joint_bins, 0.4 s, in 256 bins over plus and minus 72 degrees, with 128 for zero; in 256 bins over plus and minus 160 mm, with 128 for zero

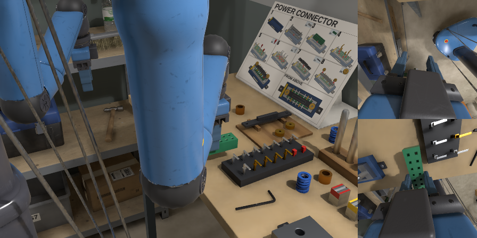R joints -29 -3 115 0 -112 53, 366 -58 65, 0 0 -100, -41 -91 0, 34. L joints 34 -9 129 0 -114 -69, 324 383 105, 9 6 -99, -56 -82 -10, 54. Torso joints 780. Base. Camera -201 -511 545, 62 60 -50, 69 -72 -2

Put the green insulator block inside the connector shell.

124 133 137 128 124 153 0 128 128 128 128 128 128 146 128 128 128 128
